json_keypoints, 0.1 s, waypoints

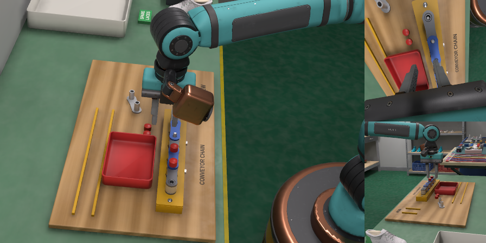R 714 -37 114, 0 -1 -100, -92 39 0, 34. Camera 1132 929 972, -33 -70 -63, -93 35 10
{"arm": {"points": [713.7, -35.8, 233.6, 738.7, -47.1, 113.7, 689.0, -26.3, 113.5]}}

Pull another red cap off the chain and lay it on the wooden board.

{"arm": {"points": [709.6, 22.1, 205.6, 734.1, 11.7, 85.5, 684.6, 33.2, 85.7]}}
